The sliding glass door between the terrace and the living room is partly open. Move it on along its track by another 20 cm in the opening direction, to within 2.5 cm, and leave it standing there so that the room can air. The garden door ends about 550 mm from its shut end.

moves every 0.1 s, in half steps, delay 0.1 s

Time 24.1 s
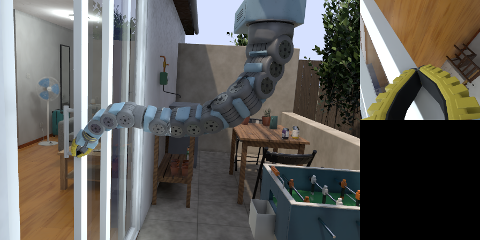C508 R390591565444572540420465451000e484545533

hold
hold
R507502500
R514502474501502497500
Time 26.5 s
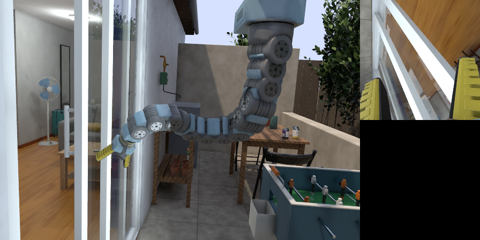C508 R434592543448577538418468453092e515553548

hold
hold
hold
hold
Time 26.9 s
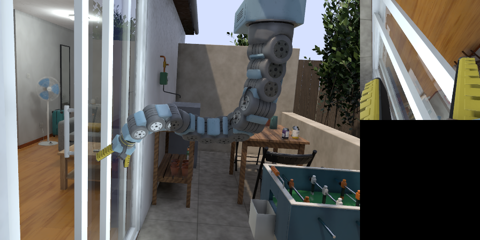C508 R434592543448577538418468453092e515553548

done
